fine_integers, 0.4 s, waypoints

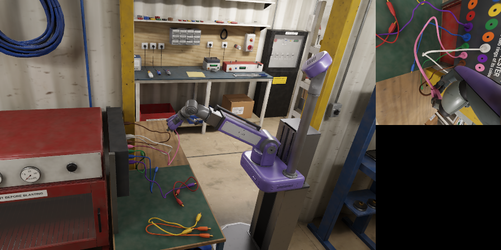R 592 -185 361, -13 -75 -65, 86 24 -44, 15, tips 13 33 122, 24 63 123, 7 63 123, -8 28 65, -16 31 57. Base. Camera 988 1286 1157, -28 -85 -45, -96 28 8
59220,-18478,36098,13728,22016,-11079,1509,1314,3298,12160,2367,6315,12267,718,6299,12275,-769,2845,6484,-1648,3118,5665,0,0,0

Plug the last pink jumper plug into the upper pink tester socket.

67236,-18066,39392,6826,24060,-10281,44,1670,6109,10850,2185,4886,11881,579,4821,11588,-788,2845,6332,-1652,3048,5808,10,-3,0
